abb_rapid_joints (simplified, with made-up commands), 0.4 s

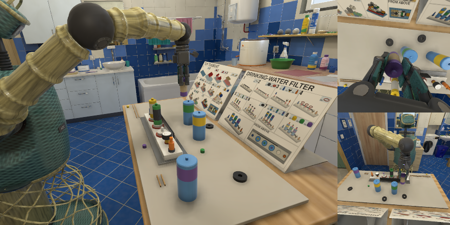R joints 125 8 66 73 -52 -85 55, 798 122 224, 1 1 -100, 2 -100 0, 35. Torso joints 474. Base. Camera 671 -818 431, 4 93 -37, 100 -7 -5
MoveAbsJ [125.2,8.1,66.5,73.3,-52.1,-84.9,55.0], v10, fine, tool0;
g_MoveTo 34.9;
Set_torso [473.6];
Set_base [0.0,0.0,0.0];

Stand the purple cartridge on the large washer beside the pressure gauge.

MoveAbsJ [130.1,21.4,65.2,88.9,-52.9,-84.2,56.2], v400, fine, tool0;
g_MoveTo 31.1;
Set_base [-0.1,0.0,0.0];
